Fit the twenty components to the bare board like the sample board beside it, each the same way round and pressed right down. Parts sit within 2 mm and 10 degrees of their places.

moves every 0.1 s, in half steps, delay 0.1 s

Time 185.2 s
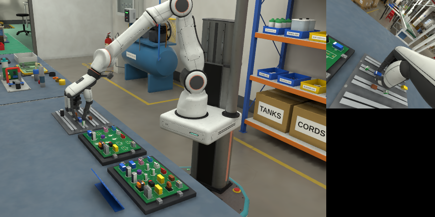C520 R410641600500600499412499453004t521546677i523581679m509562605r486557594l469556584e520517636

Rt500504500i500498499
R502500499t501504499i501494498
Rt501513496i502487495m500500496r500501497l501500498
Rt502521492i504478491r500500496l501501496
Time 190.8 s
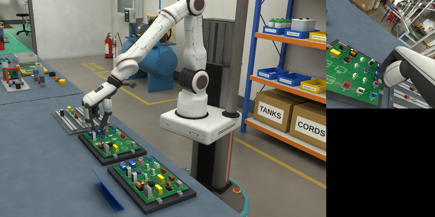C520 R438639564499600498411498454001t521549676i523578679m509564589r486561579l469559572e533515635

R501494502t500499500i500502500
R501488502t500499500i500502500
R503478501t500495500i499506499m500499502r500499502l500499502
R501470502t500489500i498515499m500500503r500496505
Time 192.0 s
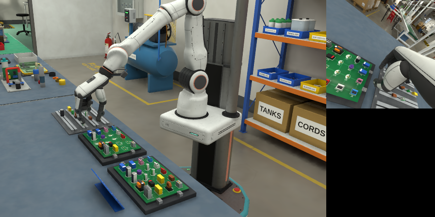C520 R425633579501600499412500453026t522533676i522600678m509562604r486557591l470555584e531515636

R463504549r500500503
R475506533
R487506517r500500501
R495504507
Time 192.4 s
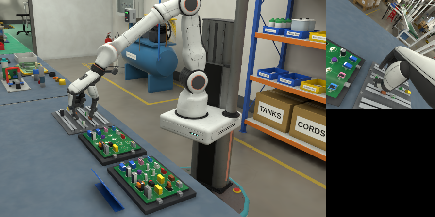C520 R418634588502600499412502453026t522533676i522600678m509562605r486557594l470555585e527515636

hold
hold
R502500499
hold
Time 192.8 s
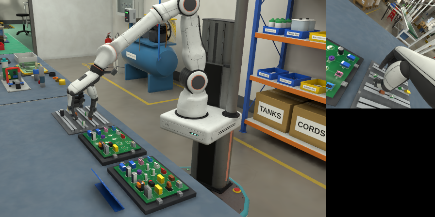C520 R417635589502600500412502453026t522533676i522600678m509562605r486557594l470555585e527515636

hold
R501500502500498500500
hold
R500498500
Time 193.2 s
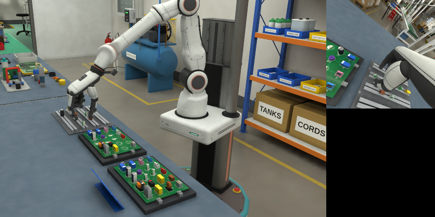C520 R418635589502600500412502452026t522533676i522600678m509562605r486557594l470555585e527515636

hold
hold
hold
R500512500500504500500t500504500i500496500
R500524500500506500500
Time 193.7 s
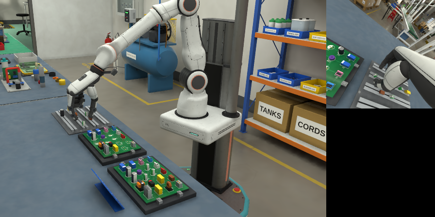C520 R417635589502600500412502452026t522533676i522600678m509562605r486557594l470555585e526515636

R501528502i500496500
R501522502t500503500i500495500
R501514502
Rt499503501i499495500
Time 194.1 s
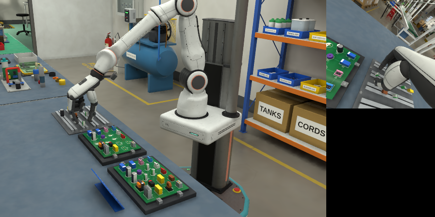C520 R417641589502600500411502454019t522538676i522594678m509562605r486557594l470555585e524516635

Ri500495500
Rt500503500i500495500
Rt500506500i500495500
Ri500495500
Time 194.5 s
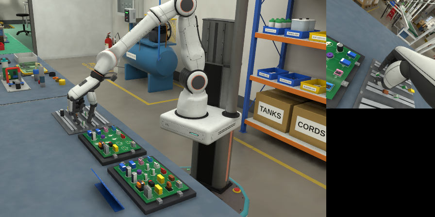C520 R417641589502600500411502454013t521541677i522589678m509562605r486557594l470555585e524516635

Rt500505500i501495500
R502498499t500505500i501494500
Rt500505500i501495500
Rt500505500i500495500
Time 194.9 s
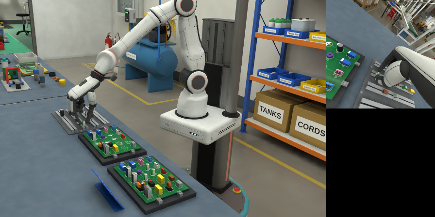C520 R417641589502600500411502454003t521548677i523582678m509562605r486557594l470555585e524516635

Rt500505500i500494500
Rt501506498i501494498m500500499r500500499l500500499
Rt501512496i502488495m500500496r500500496l501500496
Rt501518493i503482492m500499495
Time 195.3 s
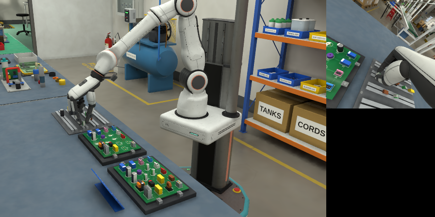C520 R417640589502600500411502454000t522550677i523579679m509562605r486557593l470555584e524516635

Rm500500495r500500496l501501496
Rt502519494i503482493m500500495r500500496l501501496
Ri503481493m500500496r500500496
Rt502519494m500500496r500501496l501501497
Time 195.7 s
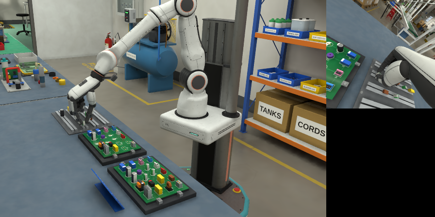C520 R417641589502600500411502454000t521551676i523579678m509562598r486557588l470556579e524516635

Rm500500496r500501496l500501497
Rm500500496r500501496l500501497
R501492502m500500496r500501496l500501497
R503482498m500501496l500501497
